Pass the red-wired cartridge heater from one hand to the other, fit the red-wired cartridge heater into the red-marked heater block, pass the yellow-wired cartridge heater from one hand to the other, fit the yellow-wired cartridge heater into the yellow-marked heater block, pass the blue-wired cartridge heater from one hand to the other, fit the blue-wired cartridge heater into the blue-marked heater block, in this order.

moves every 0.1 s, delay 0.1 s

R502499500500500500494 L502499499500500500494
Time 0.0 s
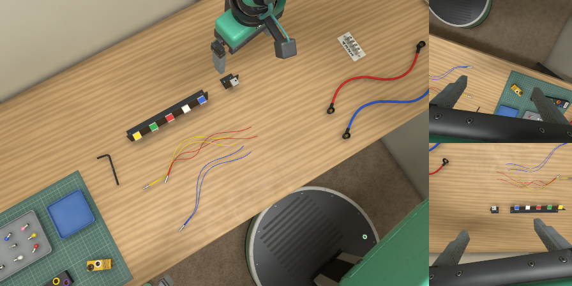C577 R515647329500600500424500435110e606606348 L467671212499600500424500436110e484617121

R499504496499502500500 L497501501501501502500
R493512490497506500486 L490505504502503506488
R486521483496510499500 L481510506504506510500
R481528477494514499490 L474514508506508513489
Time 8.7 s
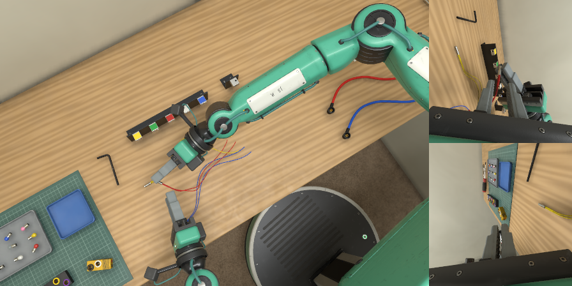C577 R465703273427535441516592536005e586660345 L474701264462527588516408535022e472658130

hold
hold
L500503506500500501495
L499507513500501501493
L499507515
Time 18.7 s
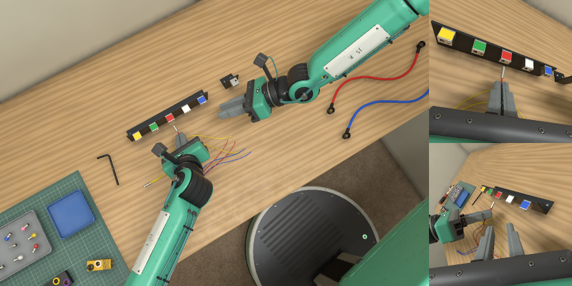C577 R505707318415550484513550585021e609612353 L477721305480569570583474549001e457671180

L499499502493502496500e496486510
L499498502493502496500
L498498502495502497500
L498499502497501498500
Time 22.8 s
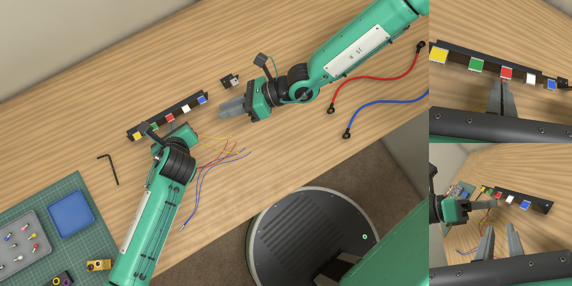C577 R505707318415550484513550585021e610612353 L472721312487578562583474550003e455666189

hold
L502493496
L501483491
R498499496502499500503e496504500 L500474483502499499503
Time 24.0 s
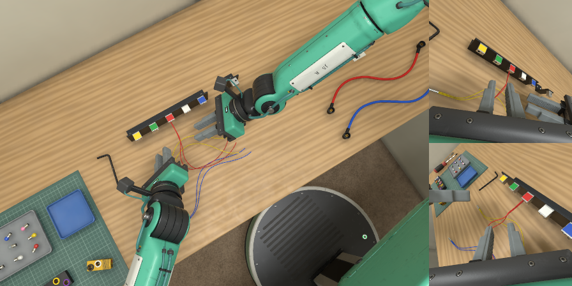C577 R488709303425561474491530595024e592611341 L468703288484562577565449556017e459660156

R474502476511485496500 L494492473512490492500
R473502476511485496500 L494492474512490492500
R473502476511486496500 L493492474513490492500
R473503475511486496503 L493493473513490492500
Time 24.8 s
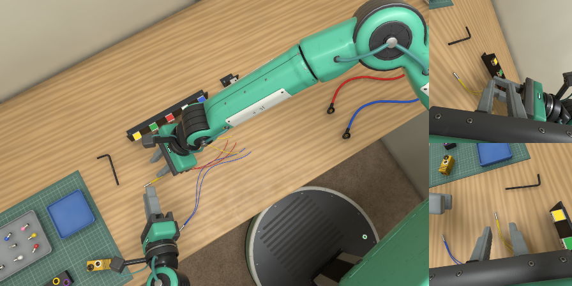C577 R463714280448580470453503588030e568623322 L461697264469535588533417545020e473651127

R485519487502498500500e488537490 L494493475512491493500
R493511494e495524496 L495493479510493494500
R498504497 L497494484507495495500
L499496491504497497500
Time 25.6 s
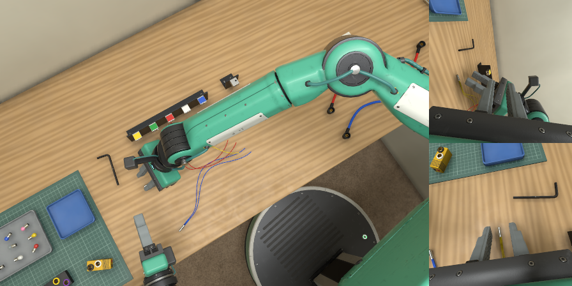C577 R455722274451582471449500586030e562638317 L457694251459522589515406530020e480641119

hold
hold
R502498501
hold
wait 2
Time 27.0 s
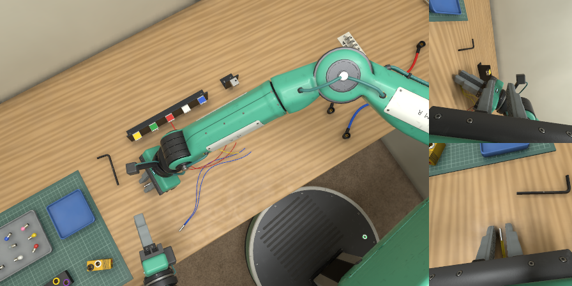C577 R454731272450582471449500586017e562648317 L458694251459522589515406530020e480641119

hold
R501501499500500500482
hold
hold
hold
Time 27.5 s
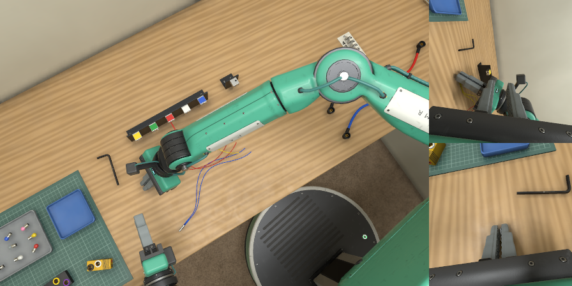C577 R454731272450582471449500586005e562649317 L458694251459522589515406530020e480641119

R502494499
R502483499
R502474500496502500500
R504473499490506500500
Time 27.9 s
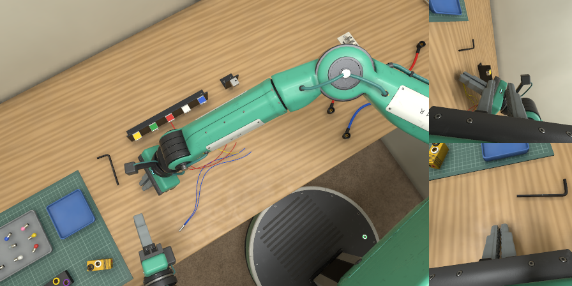C577 R454725272450581469450502586005e563645319 L457694251459522589515406530020e480641119

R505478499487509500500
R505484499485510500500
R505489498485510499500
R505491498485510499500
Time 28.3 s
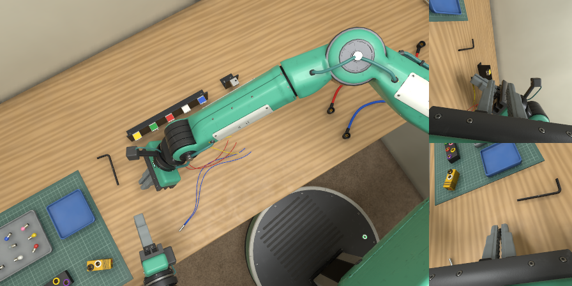C577 R456718271446574461463521590005e567644325 L458694251459522589515406530020e480641119

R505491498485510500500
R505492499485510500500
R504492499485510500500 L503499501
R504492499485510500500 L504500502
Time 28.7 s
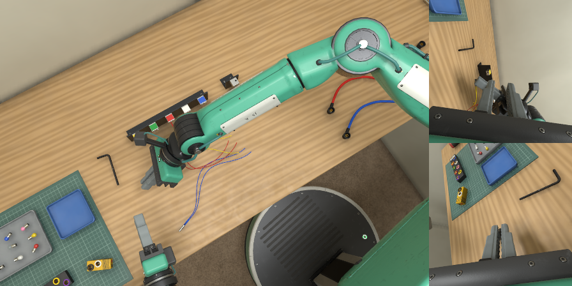C577 R457715271440565453477542588005e571647331 L458694251459522589515406530020e480641119

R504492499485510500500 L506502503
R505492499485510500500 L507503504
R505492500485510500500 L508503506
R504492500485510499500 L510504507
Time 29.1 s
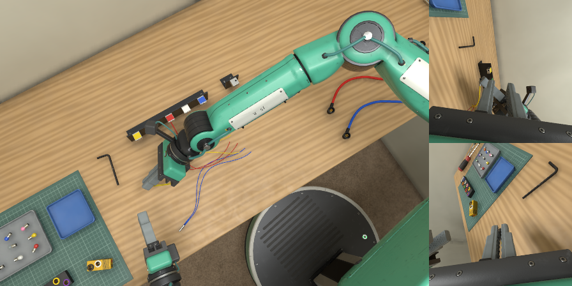C577 R458711271433554450490561579005e575649335 L460696253459522589515406530020e478644121

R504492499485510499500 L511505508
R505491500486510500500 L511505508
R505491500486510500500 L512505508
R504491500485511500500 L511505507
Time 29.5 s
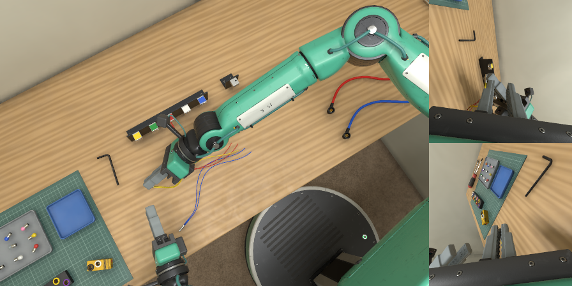C577 R459709271426545450501575566005e577649337 L464698256459522589515406530020e476647123

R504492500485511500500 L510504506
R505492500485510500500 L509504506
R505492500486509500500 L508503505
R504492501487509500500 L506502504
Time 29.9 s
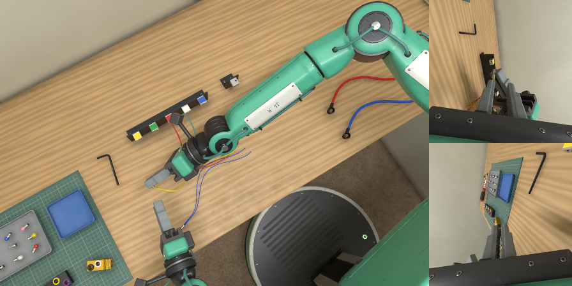C577 R461706271419534453511588546005e579649340 L467701259459522589515406530020e474651127

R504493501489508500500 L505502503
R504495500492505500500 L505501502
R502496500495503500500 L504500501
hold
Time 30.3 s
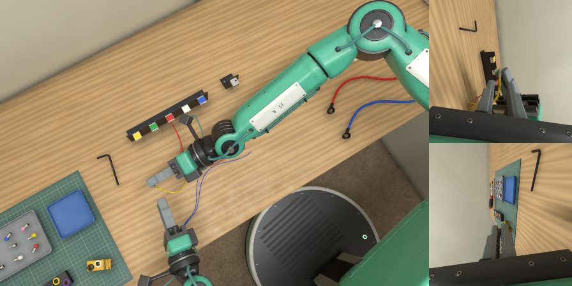C577 R462703271414528457515594531005e581651341 L469701260459522589515406530020e473653128

hold
L501499500
hold
L501499503500498500500
L501500507500496499500
R502499500 L501502511499494498496
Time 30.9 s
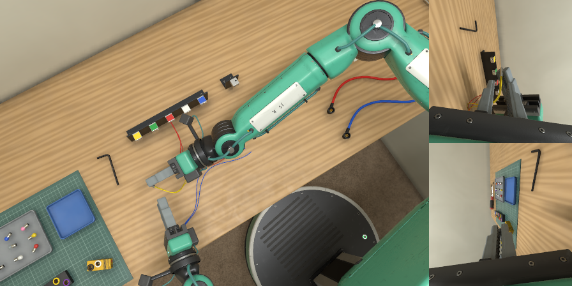C577 R462703271414528457515594530005e581651341 L469702261458522588514406531020e471656130

L501503514498494498500
L501502514499495498500
L500502511
L500501508
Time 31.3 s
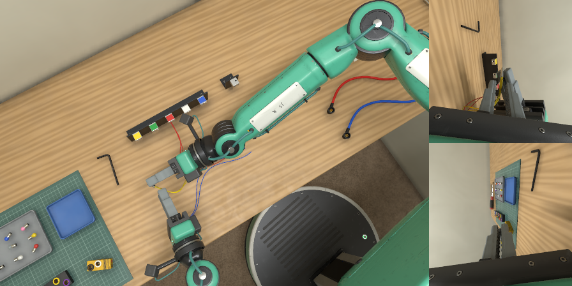C577 R462703271414528457515594530005e581651341 L469703266452525584509406533016e469661136

L501500505
L501500502
hold
hold
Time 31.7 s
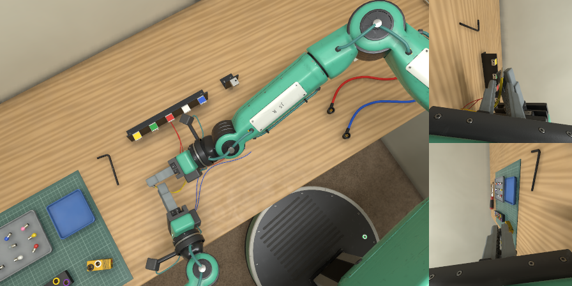C577 R462703271414528457515594530005e581651341 L468704269452525584509406533016e467664138

L502499500500500500484
hold
hold
hold
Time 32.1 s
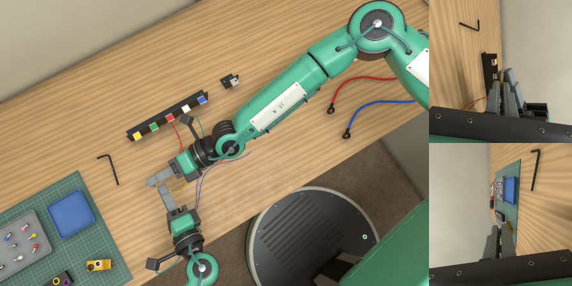C577 R462703271414528457515594530005e581651341 L468704269452525584509406533003e467664139

R501498500500500500510
hold
hold
R502499499
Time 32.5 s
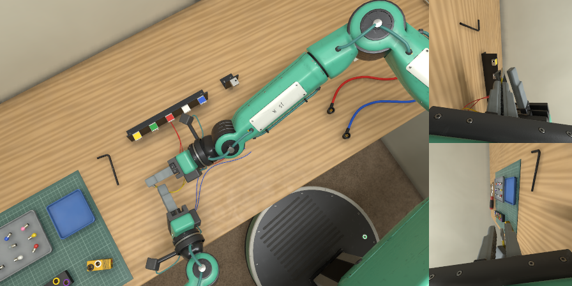C577 R462703271414528457515594531015e581650341 L468704269452525584509406533002e467664138

R502498501
R503495511
R506493522502500500503
R511495527508498500500
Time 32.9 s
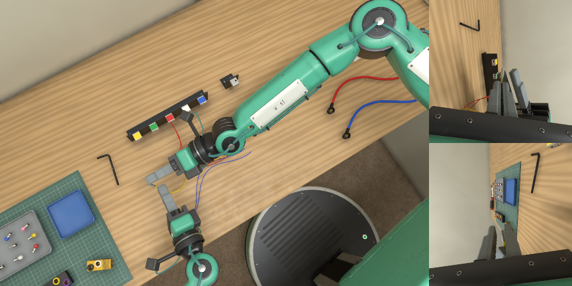C577 R462702275414528457515594531015e582651342 L468704269452525584509406533002e467664138

R514497525514497501500 L501499501499500501500
R515501521517497501500 L500500502497502503500
R514502517518496501500 L499503504495505505500
R514503516518496501500 L498505507492507508500
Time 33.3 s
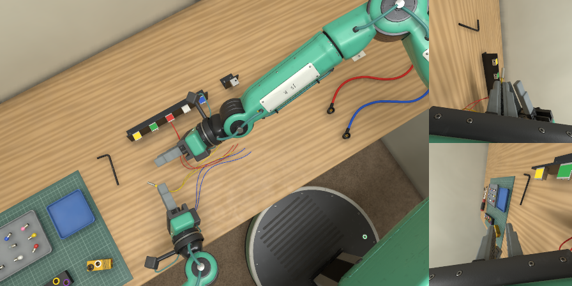C577 R468702286416537461512584553018e587638346 L468705270454527585514408536002e467664139

R515504516518497501503 L497507510490509510500e495495507
R515504515518497500500 L497508510489510511500e495495507
R514503515519496500500 L496508510488511511500
R514503515518496501500 L497508509488511511500
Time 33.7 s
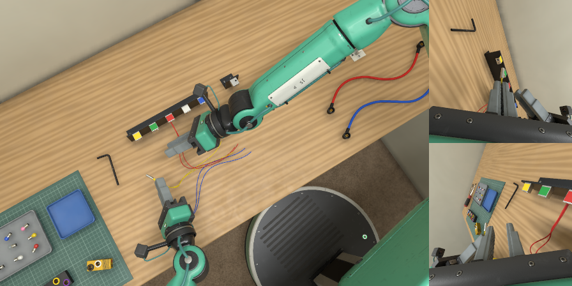C577 R473704292417545467508569572021e587626343 L466708274460533586531417546002e466662141

R514503516518496501500 L496507509489510511500
R514504515518497500500 L497508509489510511500
R514503515518497501500 L497508509488510511500
R514502514517497501500e495480485 L496508509488510511500
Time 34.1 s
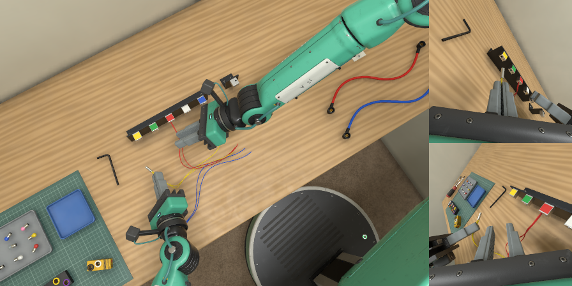C577 R479706299418552476503546589021e585612337 L464712278468542585551433553002e464662144

R513502514515497500500e498486490 L496508509489510511500
R510502511511498500500e498492493 L496508510489510511500
R507501507507499500500e499496496 L496508510488510511500
R504499503504500500500 L495508510488510511500
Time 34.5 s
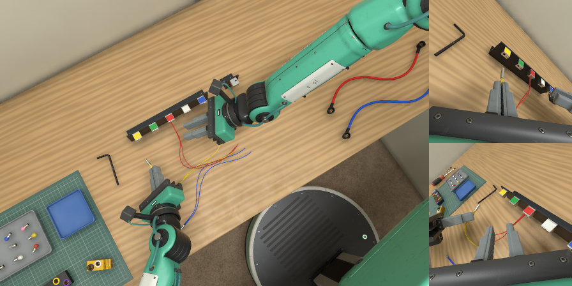C577 R483707305418555483499527596021e584604331 L461717283473553580571455554002e460659152

R502499501 L494508511489510511500
L493508513490509509500
L492507515492507507500
L492504516
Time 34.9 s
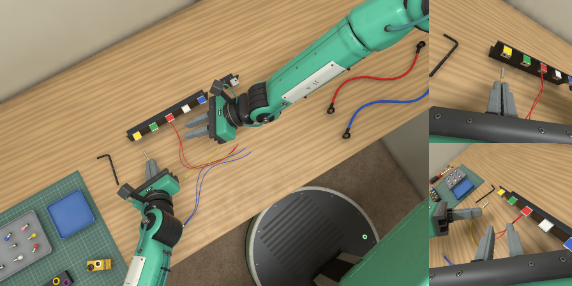C577 R484707305418555484499525597021e584603330 L458720288475561575582471550002e458657159

L493502514
L496500508
L500499502
hold
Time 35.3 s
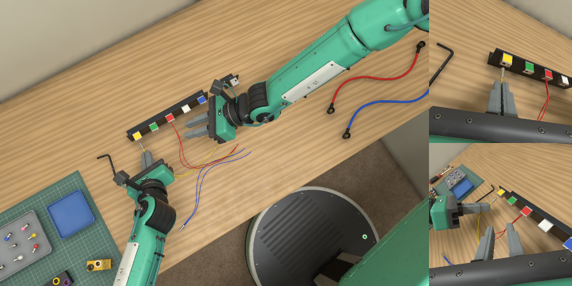C577 R484707305418556484499526597021e584603330 L455721293475562575583474549002e456657165

hold
hold
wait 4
L500498501499500500500
L500497502499501500500
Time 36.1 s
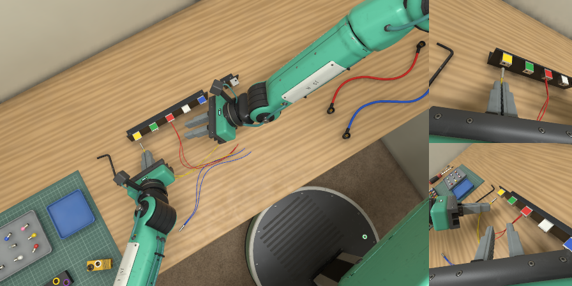C577 R484707305418556484499526597021e584603330 L455721292475562575583474549002e456657165

L500497502499501500500
L500498501
L500498501499500500500
L500498502
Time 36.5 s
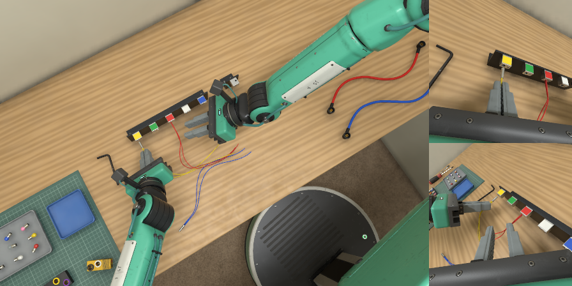C577 R484707305418556484499526597021e584603330 L454721293476563574583474549002e456656166

hold
L501499500
hold
hold
hold
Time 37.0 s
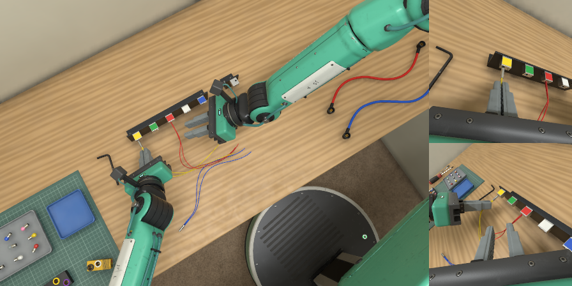C577 R484707305418556484499526597021e584603330 L454721294476564573583474549002e456655167

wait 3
L501499501
L500499502
L500498502
L499498503
L499499504
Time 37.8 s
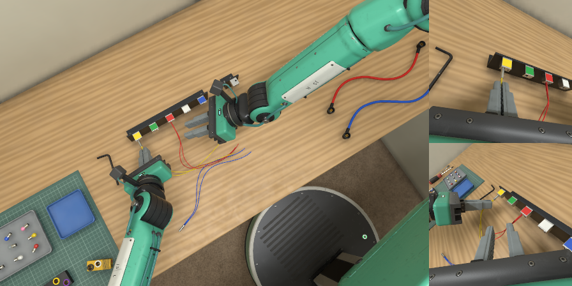C577 R484707305418556484499526597021e584603330 L453721294476564573583474549002e456655167

L498499506
L498499506
L498499506
L498499505
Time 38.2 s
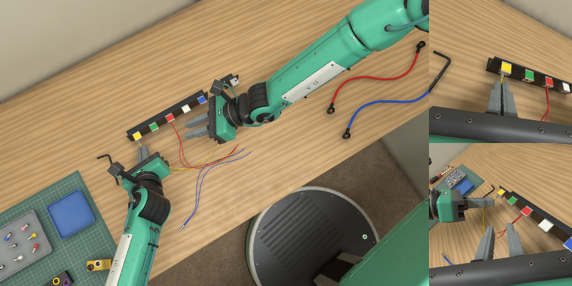C577 R484707305418556484499526597021e584603330 L452721297476564573583474549002e455655169

L498499505
L499499505
L499499504500500500500
hold
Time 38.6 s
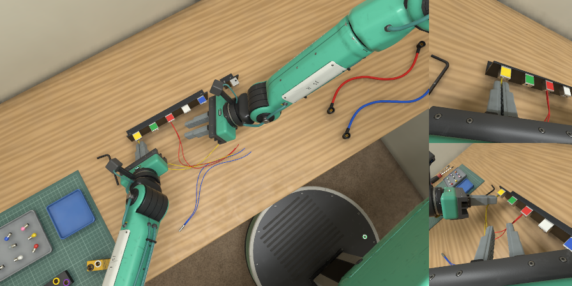C577 R484707305418556484499526597021e584603330 L451721299476564573583474549002e455655171

hold
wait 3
L501499501
L501499500500500500513
hold
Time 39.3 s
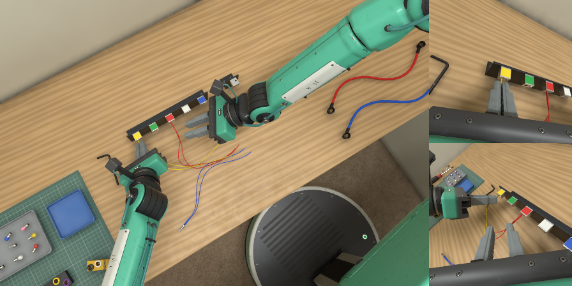C577 R484707305418556484499526597021e584603330 L451721299477564573583474549002e455655171

L502499500
hold
R502499498500499500503 L502497498
R501500492501496499500e501506505 L502489493
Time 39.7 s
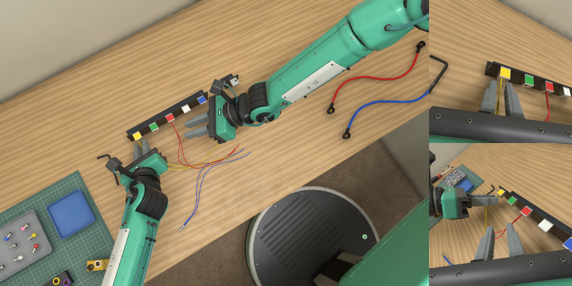C577 R484707305418556484499526597021e584603330 L451721299477564573583474549015e455655171

R500501484503493497500e499507504 L502479486501500500503
R499501476506489496500e495505498 L499473478504497497500
R498501470507486495500 L495471472507494494500
R498501468508485494500 L492478473509492492500
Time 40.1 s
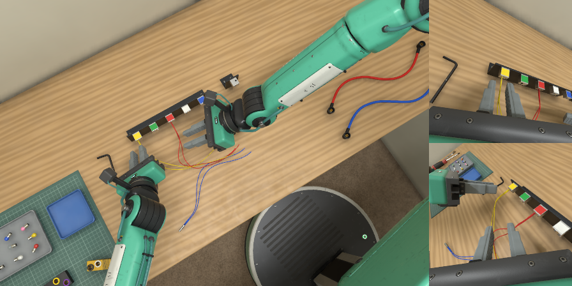C577 R483708297424561478487520597024e583604330 L450712291476562575581469551018e456652163

R499502469508485494503 L490485477510491490500
R499502469507485494500 L489490480511490489500
R499502470507485494500 L489491482511490490503
R499502470508485494500 L490493483511490490500
